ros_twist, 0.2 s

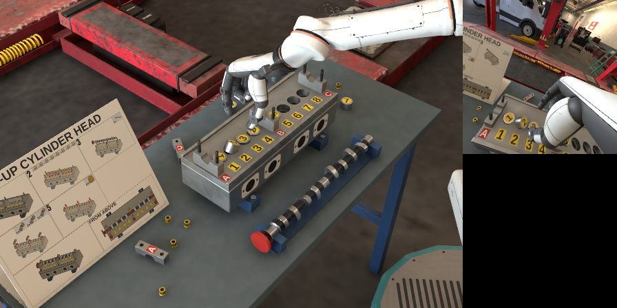R 745 -53 217, 14 15 -98, 73 -68 0, 31, tips 21 30 176, 22 102 178, 9 62 105, -14 57 94, -30 56 85. Base. Camera 690 1104 1178, 5 -73 -68, -100 -7 0

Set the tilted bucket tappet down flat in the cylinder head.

twist: {linear: {x: 0.042, y: 0.054, z: -0.059}, angular: {x: 0.10, y: -0.07, z: 0.03}}
gripper: {position: 0.031}
thumb: {thumb_x: 0.000, thumb_y: 0.000, thumb_z: 0.000}
index: {index_x: 0.000, index_y: 0.000, index_z: 0.000}
middle: {middle_x: 0.000, middle_y: 0.000, middle_z: 0.000}
ring: {ring_x: 0.000, ring_y: 0.000, ring_z: 0.000}
little: {little_x: 0.000, little_y: 0.000, little_z: 0.000}
cmd_vel: {linear: {x: 0.000, y: 0.000}, angular: {z: 0.00}}
